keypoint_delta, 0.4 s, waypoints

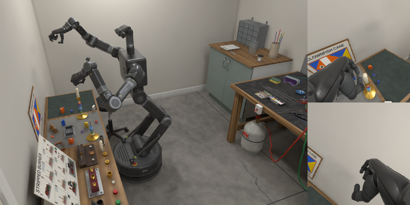R -795 561 1892, -32 90 -29, -78 -42 -45, 22, tips 16 21 106, 17 72 108, 6 43 74, -10 40 66, -22 39 60. L -572 786 1608, -13 91 39, 98 6 18, 3, tips 19 -33 106, 18 -58 108, 6 -44 66, -10 -42 59, -21 -41 53. Base. Camera 1943, -1 51 86, 100 1 0

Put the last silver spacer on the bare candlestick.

R500500500504502501497498497i500500500m500500499l500500500 L534526404496499499504500501t500499499i500502499m500501501r500500501l500501502 B500500500
